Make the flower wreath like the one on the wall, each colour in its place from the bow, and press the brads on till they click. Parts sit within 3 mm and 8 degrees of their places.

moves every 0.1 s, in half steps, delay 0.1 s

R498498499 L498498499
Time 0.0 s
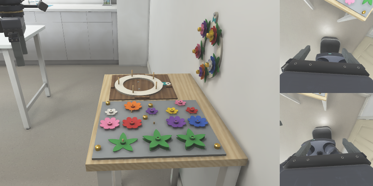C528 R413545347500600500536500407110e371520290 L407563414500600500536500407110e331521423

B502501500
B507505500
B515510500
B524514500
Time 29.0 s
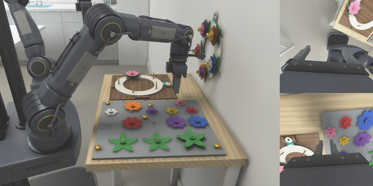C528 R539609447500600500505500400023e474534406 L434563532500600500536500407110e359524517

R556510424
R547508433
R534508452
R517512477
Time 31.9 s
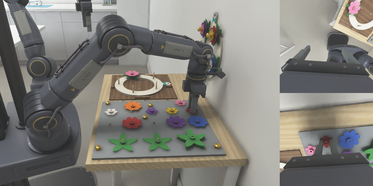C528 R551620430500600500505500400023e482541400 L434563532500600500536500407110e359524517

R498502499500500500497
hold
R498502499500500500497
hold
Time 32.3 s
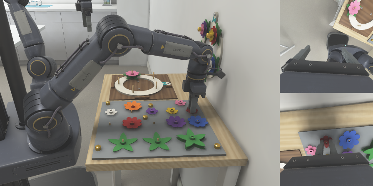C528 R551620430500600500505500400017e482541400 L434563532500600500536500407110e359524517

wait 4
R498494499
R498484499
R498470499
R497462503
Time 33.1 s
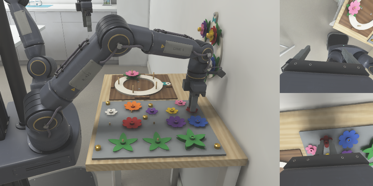C528 R551618430500600500505500400017e481541400 L434563531500600500536500407110e359524517

R486464518
R470470537
R450472563
R437476579
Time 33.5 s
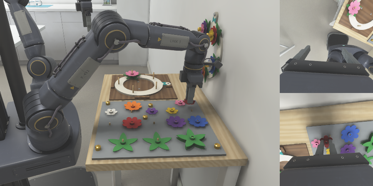C528 R547611436500600500505500400017e479538401 L434563531500600500536500407110e359524517

R431480587
R430484589
R430486589
R429488591
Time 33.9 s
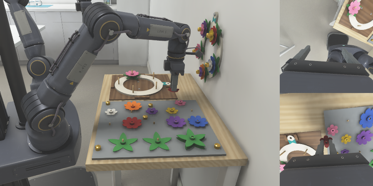C528 R533608454500600499505499400017e473534407 L434563532500600500536500407110e359524517

R430492589
R429494591
R430494589
R430496589
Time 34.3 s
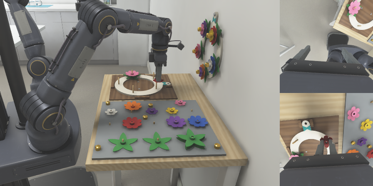C528 R519606474500600499505499400017e468532415 L434563532500600500536500407110e359524517

R430498589502500501500
R429498591
R430500589
R430502589
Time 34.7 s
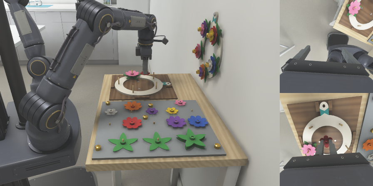C528 R505606493500600500505500400017e464533426 L434563532500600500536500407110e359524517

R439502578
R447502566
R462504547
R473504532
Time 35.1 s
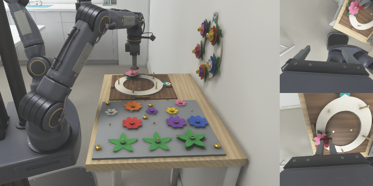C528 R493607509500600500505500400017e460537438 L434563532500600500536500407110e359524517

R487500514
hold
hold
hold
hold
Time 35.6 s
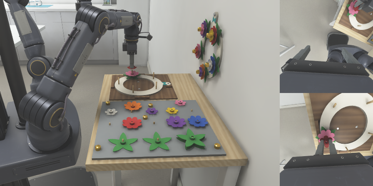C528 R490607512500600500505500400017e459538441 L434563532500600500536500407110e359524517

hold
hold
R500500496
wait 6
R498502499
R500506500
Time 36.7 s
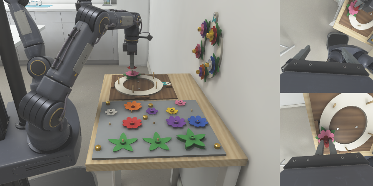C528 R491607512500600500505500400017e459538441 L434563532500600500536500407110e359524517

R498512499
R499516497
R499520497
R499520497
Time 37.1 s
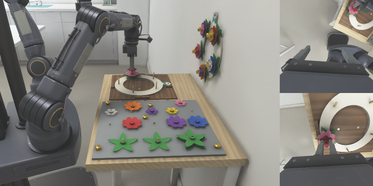C528 R490610512500600500505500400017e459538441 L434563532500600500536500407110e359524517

R499516497
R499508497500500500506
hold
R499500497
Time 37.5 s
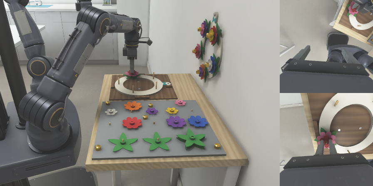C528 R490613512500600500505500400017e460539442 L434563532500600500536500407110e359524517

hold
hold
hold
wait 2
R499482497
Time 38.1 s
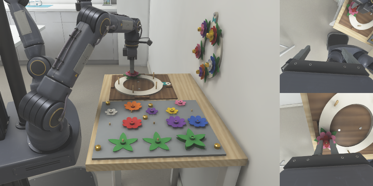C528 R490613512500600500505500400023e460539442 L434563532500600500536500407110e359524517

R498468495500500500503
R493468477
R485480454
R478488427e491456431
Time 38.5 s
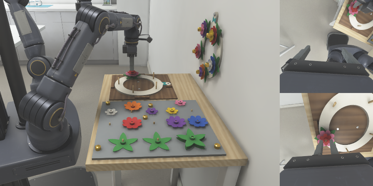C528 R490609511500600500505500400023e459537440 L434563532500600500536500407110e359524517

R472492411
R468494400
R469498401
R471502402
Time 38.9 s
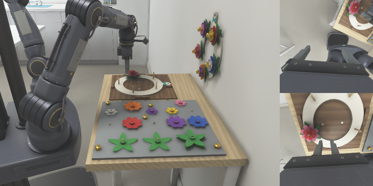C528 R484607494500600500505500400026e456527424 L434563532500600500536500407110e359524517

R469502401
R468504400
R469506403
R469508403500500500500
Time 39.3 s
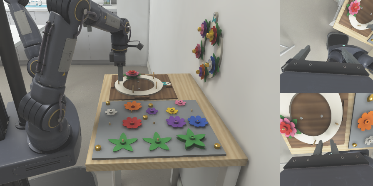C528 R478608473500600500505500400026e450521406 L434563532500600500536500407110e360524517

R469508403
R470510406
R472512411
R477512429
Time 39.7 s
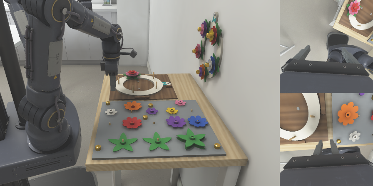C528 R472610454500600501505501400026e442519388 L434563532500600500536500407110e360524517

R482512446
R491514472
R496514489
R498510499
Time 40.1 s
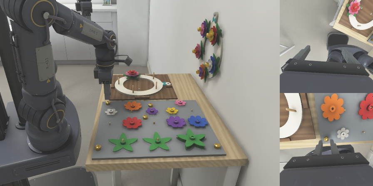C528 R468613442500600501505501400026e437520379 L434563531500600500536500407110e360524517

hold
hold
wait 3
R499500502
hold
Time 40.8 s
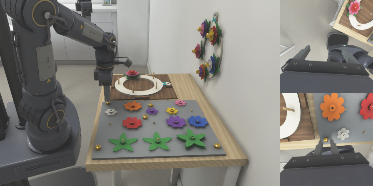C528 R468614442500600500505500400026e438519380 L434563532500600500536500407110e360524517

hold
hold
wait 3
R498512499
R496524498
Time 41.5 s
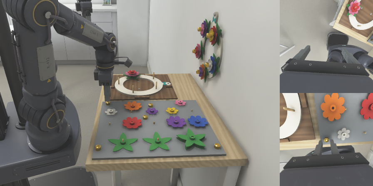C528 R468615443500600500505500400026e438519380 L434563532500600500536500407110e360524517

R497528497
R499524497
R499514497
hold
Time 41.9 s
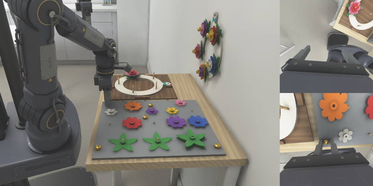C528 R467620442500600500505500400026e440519382 L434563532500600500536500407110e360524517

hold
R498498499500500500474
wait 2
R500500500
hold
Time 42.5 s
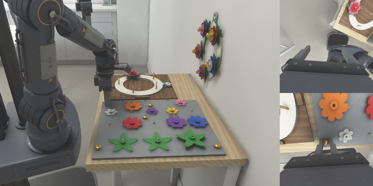C528 R467620442500600500505500400017e440519383 L434563532500600500536500407110e360524517

hold
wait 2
R498490499
R499480502
R504474515
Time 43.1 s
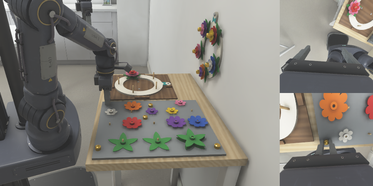C528 R467619442500600500505500400017e440519382 L434563532500600500536500407110e360524517

R510470531
R517468556
R523468576
R529470594
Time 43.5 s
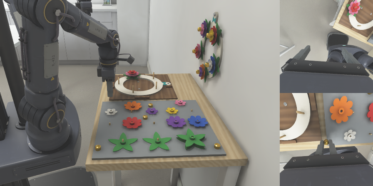C528 R470613451500600500505500400017e441519386 L434563531500600500536500407110e360524517

R533474604
R534482607
R534486607
R534488607
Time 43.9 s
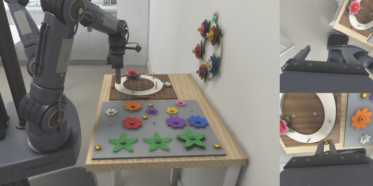C528 R478608473500600499505499400017e449521403 L434563532500600500536500407110e360524517

R532490606
R534494607
R534498605
R531502593
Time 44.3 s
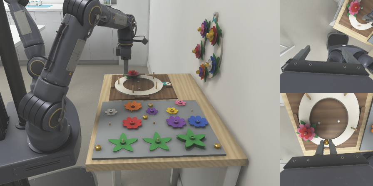C528 R485607496499600499505499400017e456527423 L434563532500600500536500407110e360524517

R525502581
R517502560
R512502538
R506500516
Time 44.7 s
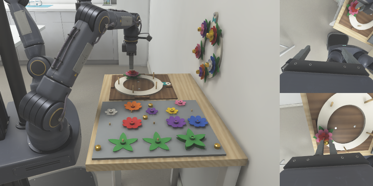C528 R490608511500600500505500400017e460537439 L434563532500600500536500407110e359524517

hold
R499498497
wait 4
R500498496
hold
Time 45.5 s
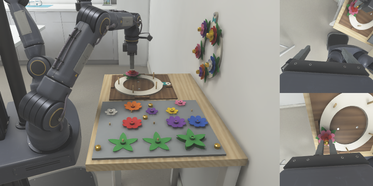C528 R491608512500600500505500400017e460538441 L434563532500600500536500407110e359524517

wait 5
R498502499
R498506499
R499510497
R499512497
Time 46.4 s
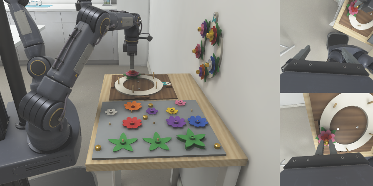C528 R491608512500600500505500400017e460538441 L434563532500600500536500407110e359524517

R499516497
R499520497
R499518497
R499518497
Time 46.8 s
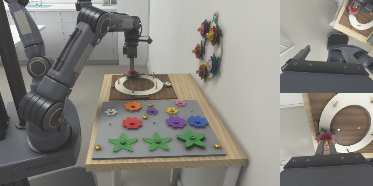C528 R490611512500600500505500400017e460539441 L434563532500600500536500407110e359524517

hold
R499516497
R499510497
R499502497
R499496497
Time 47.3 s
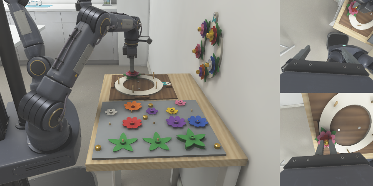C528 R490611512500600500505500400017e460539441 L434563532500600500536500407110e360524517

R499492497
hold
hold
hold
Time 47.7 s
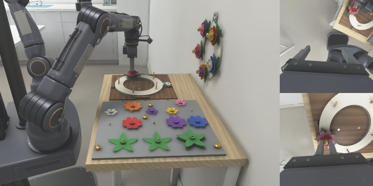C528 R491611512500600500505500400017e460539441 L434563532500600500536500407110e360524517

R499496497
hold
hold
R499496497
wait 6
R499500497
R499504497498500499510
R499502497498500499509
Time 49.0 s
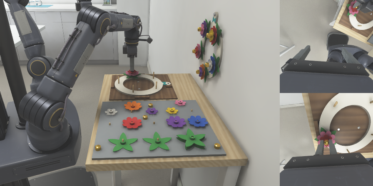C528 R490611512500600500505500400017e460539441 L434563532500600500536500407110e359524517

R499500497
hold
hold
hold
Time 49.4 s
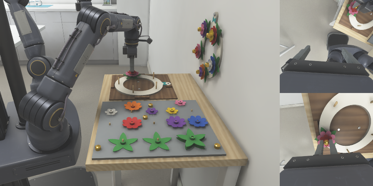C528 R490611512500600500505500400026e460539441 L434563532500600500536500407110e359524517

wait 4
R499500497
hold
hold
hold
R499484497
R501472494502500501497
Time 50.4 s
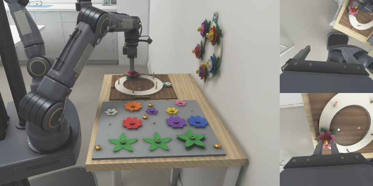C528 R491611512500600499505499400026e460539441 L434563532500600500536500407110e359524517

R506472476
R517484453
R530490428
R536492409
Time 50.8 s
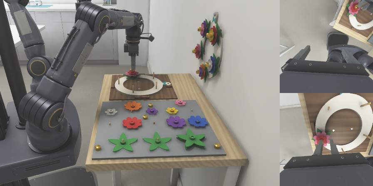C528 R493607506500600500505500400023e460536437 L434563532500600500536500407110e359524517

R541492398
R540494395
R541496398
R540498395
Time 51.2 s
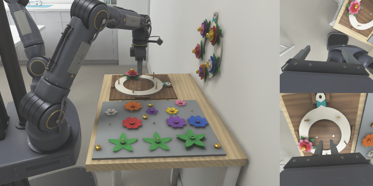C528 R501606485500600501505501400023e462530422 L434563532500600500536500407110e359524517

R542498396
R540498395
R540500395
R541500398
